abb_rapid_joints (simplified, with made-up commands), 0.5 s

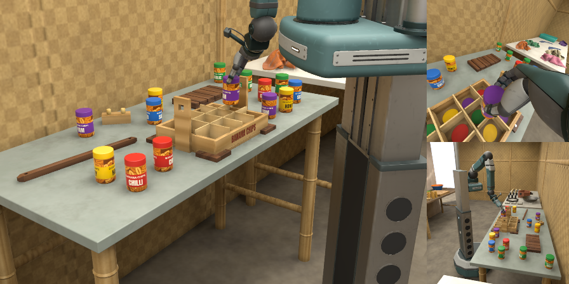R joints 79 50 129 -45 41, 188 -462 189, 44 -17 -88, -35 -94 0, 47, tips 15 14 124, 21 76 125, 4 77 125. Torso joints 829. Base. Camera 439 1033 572, -12 -92 -37, -99 13 -1
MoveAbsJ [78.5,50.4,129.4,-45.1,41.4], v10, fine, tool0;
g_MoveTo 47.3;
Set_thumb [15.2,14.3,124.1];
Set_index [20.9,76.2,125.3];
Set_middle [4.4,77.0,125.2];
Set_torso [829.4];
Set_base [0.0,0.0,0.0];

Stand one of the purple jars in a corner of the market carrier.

MoveAbsJ [85.9,54.4,128.5,-48.1,41.2], v150, fine, tool0;
g_MoveTo 32.3;
Set_thumb [16.1,27.3,123.0];
Set_index [20.8,68.2,124.3];
Set_middle [4.4,72.0,124.2];
Set_base [0.1,0.0,0.0];
